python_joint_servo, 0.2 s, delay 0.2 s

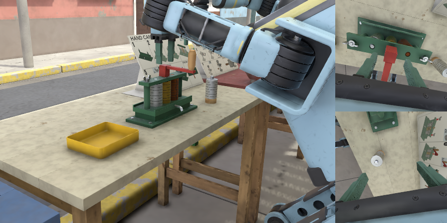R joints 150 41 -102 89 112 -98 -39, 539 -240 1045, 0 1 -100, 100 -6 0, 110. L joints 140 8 -94 72 -72 95 -119, 548 5 1009, 0 0 -100, -6 -100 0, 60. Torso joints 346. Base. Camera -99 1039 1201, 50 -81 -30, -85 -53 1
right.servo_j([2.616, 0.709, -1.774, 1.556, 1.951, -1.703, -0.680])
right.gripper.move(0.110)
left.servo_j([2.448, 0.140, -1.640, 1.264, -1.251, 1.650, -2.073])
left.gripper.move(0.060)
torso.move(0.346)
base.move(0.000, 0.000, 0.000)

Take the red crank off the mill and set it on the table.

left.servo_j([2.392, 0.160, -1.666, 1.319, -1.296, 1.591, -2.052])
